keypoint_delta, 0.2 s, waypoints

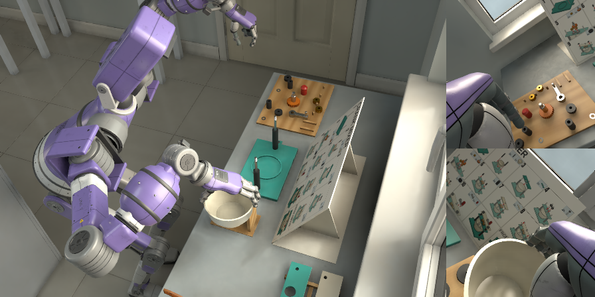R -72 1075 768, 0 100 0, 100 0 4, 96, tips 14 -26 116, 21 118 117, 4 119 118, -12 114 117. L -8 1035 1402, 0 100 0, -96 0 29, 18, tips 15 -24 124, 15 -70 125, 6 -43 74, -10 -40 66. Base. Camera 1287, -6 75 66, 100 8 0

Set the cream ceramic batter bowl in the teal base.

R521481550502500503502499497t499530509i499480507m500488503r501494502 L500500500496500502504500499t500501500i499500500m500500500r500500500
